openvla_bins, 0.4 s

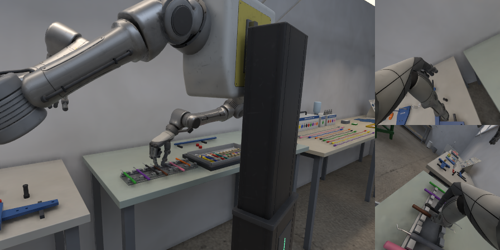R -125 171 1027, -8 99 14, -81 2 -58, 5, tips 16 36 135, 17 66 136, 7 47 80, -11 44 71. L -439 -67 788, -1 98 18, 77 13 -63, 104, tips 9 10 133, 25 -112 135, 6 -113 135, -11 -113 131. Base. Camera 1261, 2 -98 -18

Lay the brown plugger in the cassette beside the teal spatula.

130 138 131 128 128 128 12 128 128 128 128 128 128 128 128 128 128 128 128 128 128 128 128 128 128 255 128 128 128 128 128 128 128 128 128 128 128 128 128 128 128
